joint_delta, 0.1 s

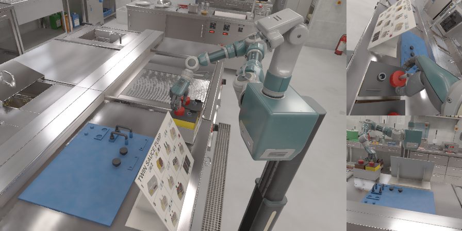R joints 62 120 -84 117 132 -49 -71, 279 -422 190, -1 0 -100, 67 74 0, 60, tips 15 9 125, 23 84 126, 6 85 126, -10 40 66, -22 39 59. Torso joints 838. Base. Camera 475 683 892, -12 -82 -57, -99 10 8

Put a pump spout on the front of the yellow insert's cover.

R502516574502509440542498t500503500i500498500m500497500r500500500l500500500 B500500500
